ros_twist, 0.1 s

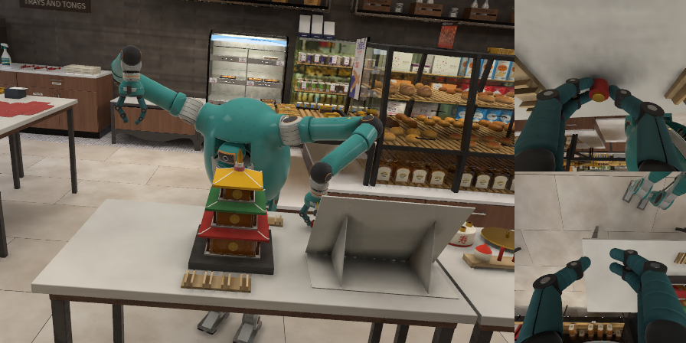R 404 -313 313, 0 0 -100, -40 91 0, 27, tips 0 -23 145, 12 22 147, -12 21 147. L 326 415 23, -34 -5 -94, 15 -99 0, 19, tips 0 18 145, 12 -18 146, -12 -18 147. Base. Camera 1729 647 678, -90 -30 -32, -34 94 8

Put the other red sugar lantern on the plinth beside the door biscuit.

right_twist: {linear: {x: 0.000, y: 0.000, z: 0.000}, angular: {x: 0.00, y: 0.00, z: 0.00}}
right_gripper: {position: 0.027}
right_thumb: {thumb_x: 0.000, thumb_y: 0.000, thumb_z: 0.000}
right_index: {index_x: 0.000, index_y: 0.000, index_z: 0.000}
right_middle: {middle_x: 0.000, middle_y: 0.000, middle_z: 0.000}
left_twist: {linear: {x: -0.005, y: -0.001, z: 0.071}, angular: {x: 0.00, y: 0.00, z: 0.00}}
left_gripper: {position: 0.004}
left_thumb: {thumb_x: 0.000, thumb_y: 0.000, thumb_z: 0.000}
left_index: {index_x: 0.000, index_y: 0.011, index_z: -0.005}
left_middle: {middle_x: 0.000, middle_y: 0.000, middle_z: 0.000}
cmd_vel: {linear: {x: 0.000, y: 0.000}, angular: {z: 0.00}}
